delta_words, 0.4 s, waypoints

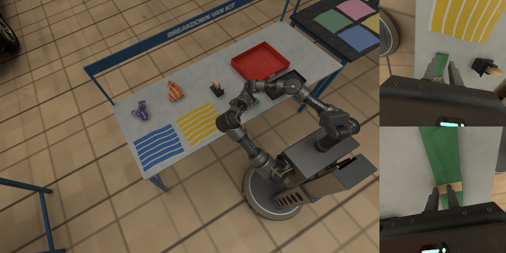R 321 1379 880, -1 100 0, 50 0 -87, 20. L 201 1266 746, -13 97 23, -48 -26 84, 28. Base. Camera 1407, -8 89 45, 100 9 0

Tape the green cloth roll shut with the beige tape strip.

R right 5 up 5 near 7 tipaway 0 L right 0 B500500500
